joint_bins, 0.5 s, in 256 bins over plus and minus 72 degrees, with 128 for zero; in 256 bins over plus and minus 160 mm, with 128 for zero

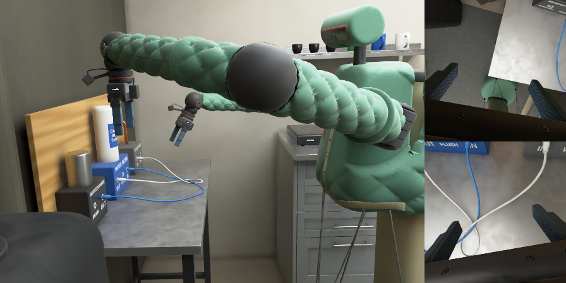R joints 66 76 -61 117 76 -69 22, 739 -445 174, 47 16 -87, 32 -95 0, 110. L joints 113 47 -97 98 -74 98 -128, 785 243 362, 0 0 -100, 0 -100 0, 110. Torso joints 650. Base. Camera 521 1230 523, 2 -98 -21, -100 -2 -4

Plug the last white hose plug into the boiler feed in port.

done
